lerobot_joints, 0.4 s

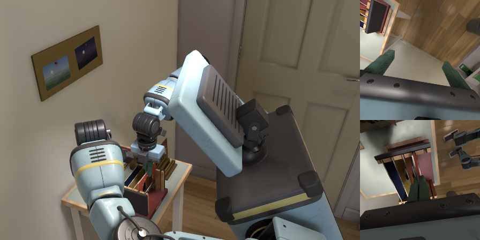R joints -23 137 53 120 111 -70 -8, 433 -206 951, -1 0 -100, -95 30 1, 1. L joints 141 18 -88 81 -71 102 -115, 523 66 1090, 0 0 -100, 0 100 0, 110. Torso joints 376. Base. Camera 267 721 1770, 5 -84 -53, -100 -8 3
{"right_j1.pos": -22.5, "right_j2.pos": 137.5, "right_j3.pos": 53.5, "right_j4.pos": 119.9, "right_j5.pos": 111.4, "right_j6.pos": -70.1, "right_j7.pos": -8.2, "right_grip.pos": 1, "left_j1.pos": 140.8, "left_j2.pos": 17.9, "left_j3.pos": -87.9, "left_j4.pos": 80.9, "left_j5.pos": -70.9, "left_j6.pos": 101.5, "left_j7.pos": -114.6, "left_grip.pos": 100, "t1.pos": 376.0, "forward.pos": 0.0, "left.pos": 0.0, "turn_left.pos": 0.0}

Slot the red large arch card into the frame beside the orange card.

{"right_j1.pos": -26.2, "right_j2.pos": 137.9, "right_j3.pos": 51.8, "right_j4.pos": 120.7, "right_j5.pos": 106.8, "right_j6.pos": -66.6, "right_j7.pos": -6.2, "right_grip.pos": 0, "left_j1.pos": 141.0, "left_j2.pos": 17.9, "left_j3.pos": -87.8, "left_j4.pos": 80.9, "left_j5.pos": -70.8, "left_j6.pos": 101.7, "left_j7.pos": -114.6, "left_grip.pos": 100, "t1.pos": 374.5, "forward.pos": -0.1, "left.pos": 0.0, "turn_left.pos": 0.0}
